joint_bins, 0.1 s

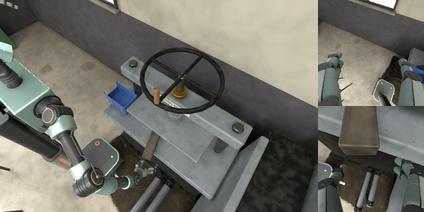R joints -59 64 79 18 20 116, 237 -589 0, 64 8 -77, 33 -93 17, 109, tips 0 -64 146, 12 63 147, -12 63 146. L joints 53 125 114 -67 97 -54, 302 484 716, 57 29 -77, 41 -91 -4, 126, tips 0 75 145, 12 -74 147, -12 -74 147. Torso joints 868. Camera 65 -825 1247, 41 33 -85, 62 -78 0

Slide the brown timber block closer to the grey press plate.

136 118 115 121 153 133 223 128 128 128 128 128 128 128 128 128 128 128 128 128 128 128 255 128 128 128 128 128 128 128 128 128 128
